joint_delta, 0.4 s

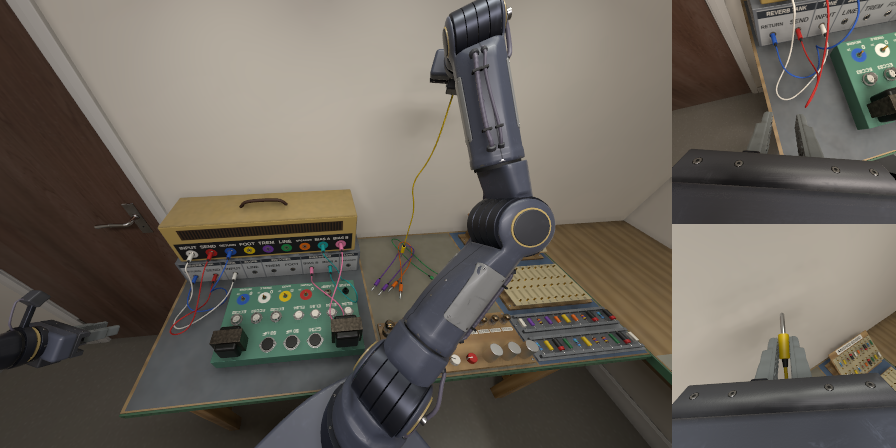R joints 88 28 127 48 -113 90 27, 337 -690 654, 38 -80 -47, -90 -43 0, 13. L joints 54 63 84 86 -64 63 -27, 588 220 205, 35 -49 -80, -81 -59 0, 28. Torso joints 558. Base. Head -40 41. Camera 37 -55 760, 58 -48 -66, -64 -77 0

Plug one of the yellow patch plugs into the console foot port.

R500500500500500500500487
